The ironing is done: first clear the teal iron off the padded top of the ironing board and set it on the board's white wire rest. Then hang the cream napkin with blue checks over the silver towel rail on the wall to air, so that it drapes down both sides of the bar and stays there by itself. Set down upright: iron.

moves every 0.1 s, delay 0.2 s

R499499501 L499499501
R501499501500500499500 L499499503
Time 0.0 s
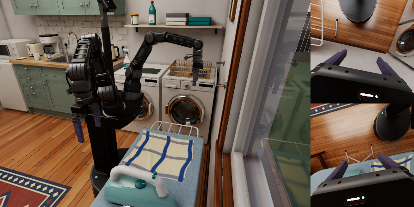C526 R428620415500600500529500596110e416538498 L571620574500600500529500596110e492546604

R505499494500501497500
R513501482499502494500
R522502471499502490500
R530502462499502488500
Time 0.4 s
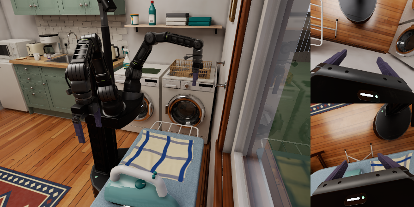C526 R431620413503600500530499595110e417539497 L571620575500600500529500596110e492546604

R538503456498503487500
R545503452497503487500e514518460
R550502452496502488500e521521461
R556501455494500489500e527521467
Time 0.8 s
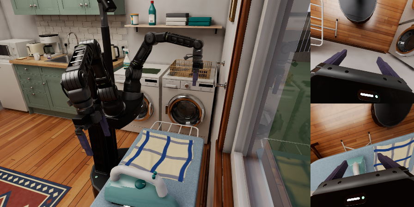C526 R445622395521598498534494594110e419544482 L571620574500600500529500596110e492546604

R555500461493499491500e528521473
R553497470493497493500e528519479 L499499501
R545496479494497495500e524515486
R533497487495498497500e518510492
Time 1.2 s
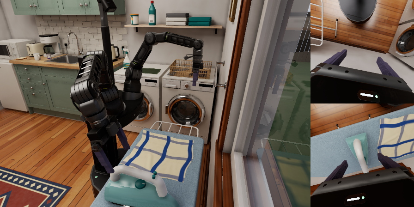C526 R470623376535593492532496595110e430553466 L571620574500600500529500596110e492546604

R518498495497499498500e509504497
R506498499
hold
hold
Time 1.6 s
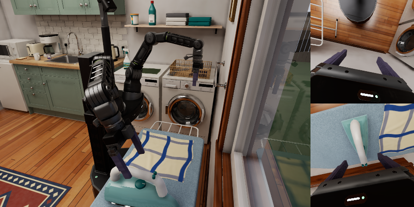C526 R482622371538592489529500596110e438558462 L571620574500600500529500596110e492546604

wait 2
R499498502
R498497502
R498497502
hold
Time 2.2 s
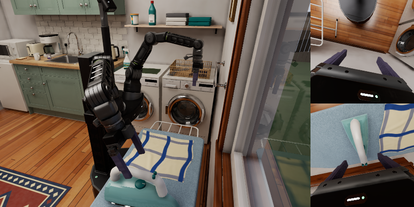C526 R482622371539591488529500596110e438558462 L571620574500600500529500596110e492546604

R499499502
hold
R500499502500500500460
R502505500500500500460
R505514498500501500460
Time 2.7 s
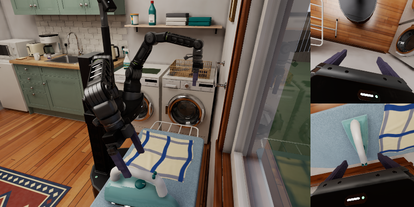C526 R482622372539591488529500596110e438558463 L571620574500600500529500596110e492546604

R507519498500501500460
R508520498
R508520498
R507518498
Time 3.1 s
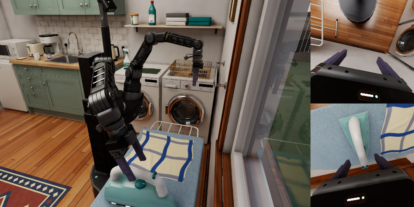C526 R484629370538592488530500595083e439560461 L571620574500600500529500596110e492546604

R506514500
R504509500
R502505501
hold
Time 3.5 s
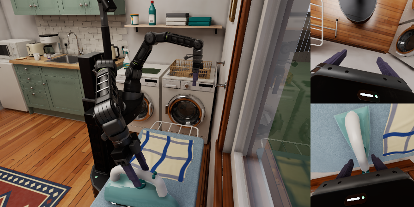C526 R488636369538592488530500595066e442562459 L571620574500600500529500596110e492546604

R500499501
hold
R499499501500500500460
R499499502500500500460
R499499502500500500460
R500498501
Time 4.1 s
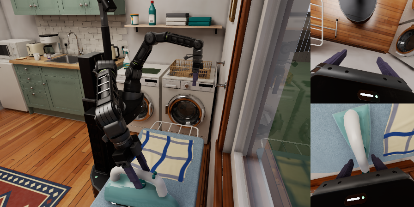C526 R488638369538592488530500595066e442563459 L571620574500600500529500596110e492546604

R500498501500500499460
R499499501500500499460
R499499501499500500460
R499499502499500500466
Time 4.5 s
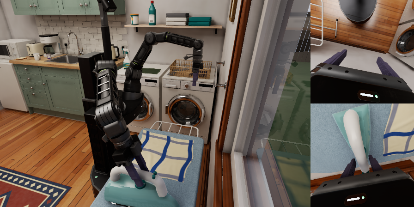C526 R488637369539591488530500595044e442563459 L571620574500600500529500596110e492546604

R499498500
R499498500500500500500
hold
hold
R499485500
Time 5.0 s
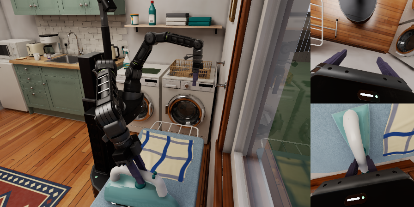C526 R488638369539591488530500595029e442563459 L571620574500600500529500596110e492546604

R499472502
R503459509
R506453521
R509466536
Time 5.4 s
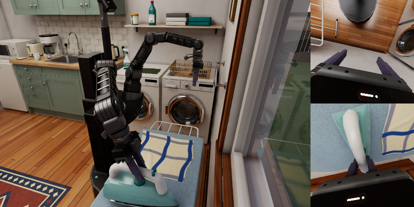C526 R488632370538592489530500595029e442562459 L571620574500600500529500596110e492546604

R513484547
R516494554
R515494554
R514494553
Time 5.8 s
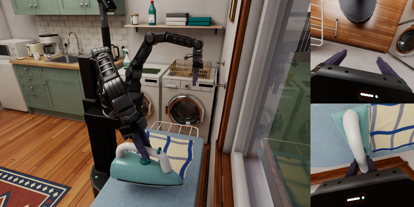C526 R494622386539591487530501595029e436550471 L571620574500600500529500596110e492546604

R515494553
R516494553
R515494553
R515494553
